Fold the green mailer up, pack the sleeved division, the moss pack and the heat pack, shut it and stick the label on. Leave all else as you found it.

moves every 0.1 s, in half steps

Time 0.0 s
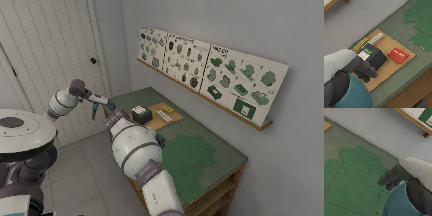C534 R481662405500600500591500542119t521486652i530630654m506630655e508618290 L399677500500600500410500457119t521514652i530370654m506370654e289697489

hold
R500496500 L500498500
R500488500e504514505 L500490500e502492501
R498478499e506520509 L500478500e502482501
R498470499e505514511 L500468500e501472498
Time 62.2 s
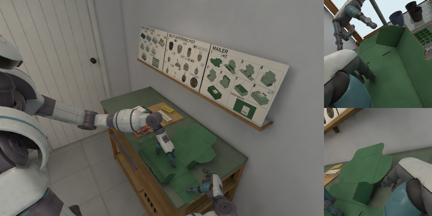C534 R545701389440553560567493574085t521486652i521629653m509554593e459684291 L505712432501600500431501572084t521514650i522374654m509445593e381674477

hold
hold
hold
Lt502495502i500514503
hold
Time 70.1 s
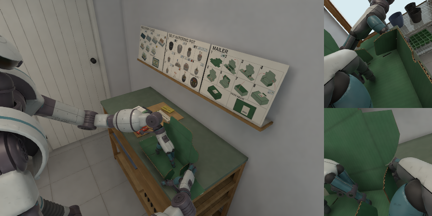C534 R519710405454553571582494557119t518469641i529655634m505647642e441686272 L505712432502600499432502573082t522514650i522377654m509445593e381674477

R509502508t501504502i502501499m501499500 Li500511502
R510502506t501503502
R512502508m501500500
R510502506i501499501
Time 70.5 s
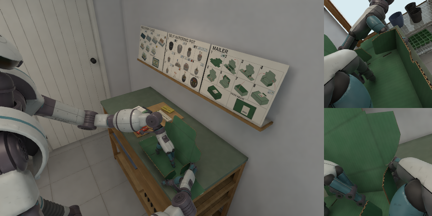C534 R520710406455553572582493557119t518468641i530657632m506647642e441686273 L505712432502600499431502573082t523514650i522377654m509445593e381674477

hold
Ri501499501
R507502504
Rt501506503
Rt501504502i501500500m500501500
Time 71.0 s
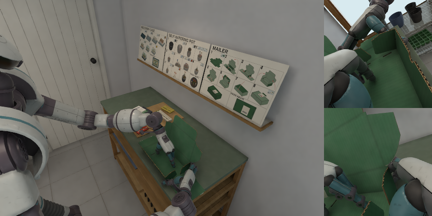C534 R520710406455553572582493556119t518467640i530657632m506647642e441686273 L505712432502600499431502573082t523514650i522377654m509445593e381674477

Rt502503502
hold
Li499511502
hold
R506502502
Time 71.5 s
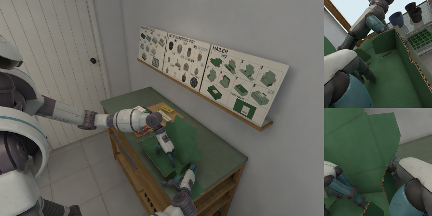C534 R520710406455553572582493556119t518467640i530658632m506647642e441686273 L505712432502600499431502573082t523514650i522377654m509445593e381674477

hold
hold
R505502503i500499501
hold
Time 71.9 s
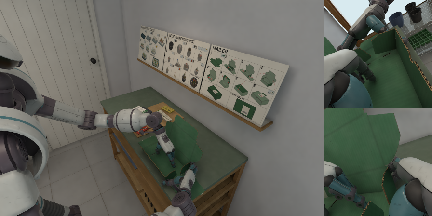C534 R520709406455553572582493556119t518467640i529658632m506647642e441686273 L505712432502600499431502573082t523514650i522377654m509445593e381674477

hold
Ri501499501
R506502502
hold
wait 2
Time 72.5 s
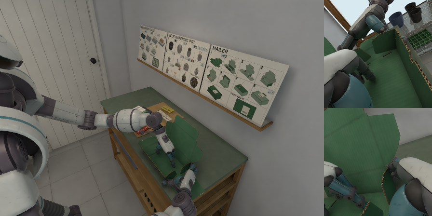C534 R520709406455553572582493556119t518467640i530658632m506647642e441686273 L505712432502600499431502573082t523514650i522377654m509445593e381674477

R503502502
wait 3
R503502502
hold
hold
Rt501502501
R501504503t500501500i500499500
R498506503t500499499i500501499
R497506505t501501500m500501499
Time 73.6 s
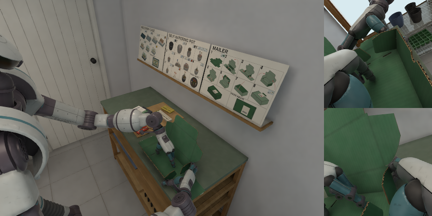C534 R520709406455553572582493556119t516465639i529659631m506648642e441686273 L505712432502600499431502573082t523514650i522377654m509445593e381674477

R497508505t501500499m500502499
R497508505t502500498m500502498
R494508506t502498498m500505495 Li500511502
R494508506t505494495m500509491
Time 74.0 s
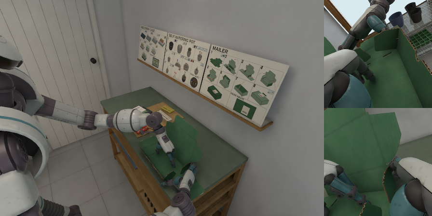C534 R519710406455553572582493556119t515462635i529661629m506651640e440687273 L505712432502600499431502573082t523514650i522377654m509445593e381674477

R493510507t507493494i501498502m500509492
Rt508493493i501497502
R492508509t509495495
R491508511t509496496i501496503
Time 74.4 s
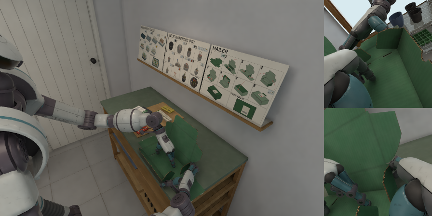C534 R519710406455553573582492556119t517456630i529662628m506660632e440687273 L505712432502600499431502573082t523514650i522377654m509445593e381674477

R489510510t510497497i502495504
R489510510t510497497 Li499511502
R488510511t510497497i502494505
R488508511t510497497
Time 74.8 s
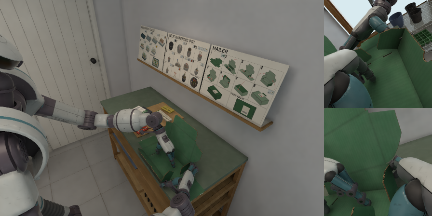C534 R519711406455552573582491556119t519455629i530662628m506660632e439687273 L505712432502600499432502573082t523514650i522378655m509445593e381674477

Ri501493505
Rt510498497i501493505
Ri501493505
Ri501493505
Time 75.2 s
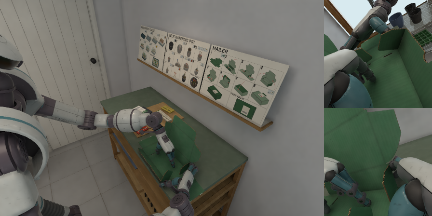C534 R518711406456552573582491556119t521455629i530660630m506660632e439687273 L505712432502600499432502573081t523514650i522379655m509445593e381674477

hold
hold
Rt500501500i500500501
Rt500501501i500501500
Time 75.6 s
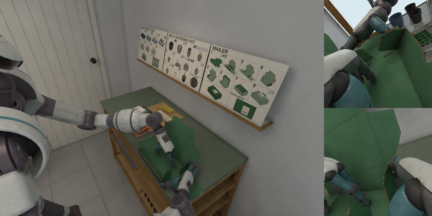C534 R518711406455552573582491556119t520455629i530660630m506660632e439687273 L505712432502600499432502573081t523514650i522379655m509445593e381674477

Rt501501501 Li498510502
Ri501498502
Rt505501501i502496503 Li498509501
Rt506501501
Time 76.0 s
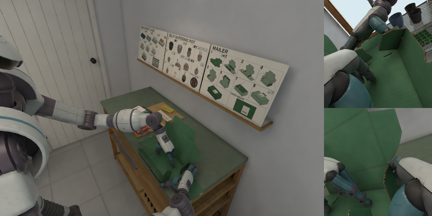C534 R518711406455552572582492557119t518455629i529663628m506660632e439687273 L505712432502600499432502573081t523514650i522379655m509445593e381674477

Rt507501501i502495504 Li498508501
Ri502495504
Rt508501501i502494504 Li498510502
Rt505503503i501496503m500498502 Li498509501
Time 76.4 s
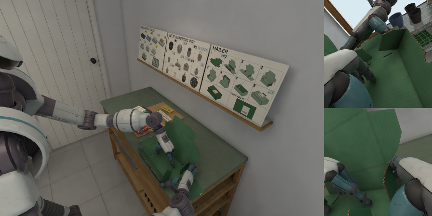C534 R518711406455552573582492556119t518455629i529662629m506660632e439687273 L505712432502600499432502573081t523514650i522379655m509445593e381674477

R496506507t504507505i501498501m500495505
R497506505t503509509m500492508 Li498508501
R500506504t503512511m500490510 Li498510502
Rt503512510m500489509 Li498509502
